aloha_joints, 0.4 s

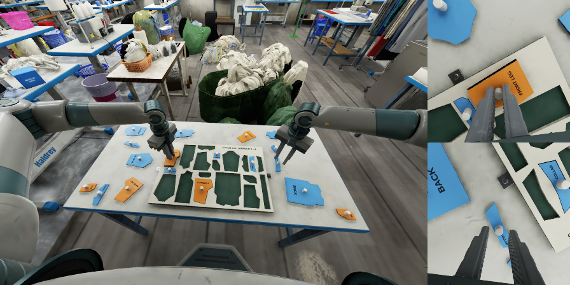R joints 88 51 -105 111 -97 75 -78, 554 -283 50, 0 0 -100, 65 76 0, 32. L joints 84 47 -101 113 80 -77 136, 545 242 40, 0 0 -100, 94 -35 0, 12. Torso joints 703. Base. Head 4 49. Camera 134 5 625, 66 4 -75, 7 -100 0
[1.463, 0.823, -1.758, 1.967, 1.391, -1.349, 2.381, 0.10, 1.538, 0.887, -1.830, 1.935, -1.697, 1.311, -1.361, 0.25, 0.703, 0.000, 0.000, 0.000, 0.067, 0.850]

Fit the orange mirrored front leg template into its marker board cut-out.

[1.462, 0.825, -1.759, 1.966, 1.391, -1.350, 2.379, 0.00, 1.538, 0.884, -1.829, 1.932, -1.696, 1.312, -1.361, 0.25, 0.703, 0.000, 0.000, 0.000, 0.065, 0.850]
